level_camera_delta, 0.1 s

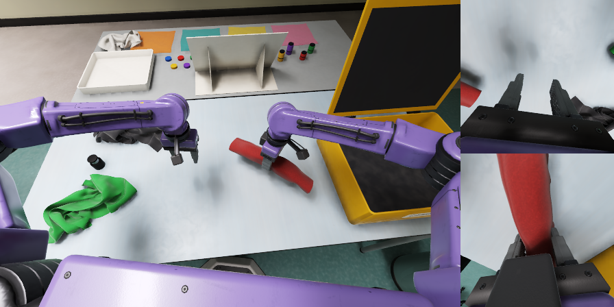R 137 605 360, 0 100 0, 55 0 84, 48. L -141 564 346, 0 100 0, -100 0 6, 49. Base. Head 6 57. Camera 705, 0 84 54, 100 0 0

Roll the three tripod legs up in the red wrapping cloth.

R504498509500515500496 L500500500 B500500500 E499499
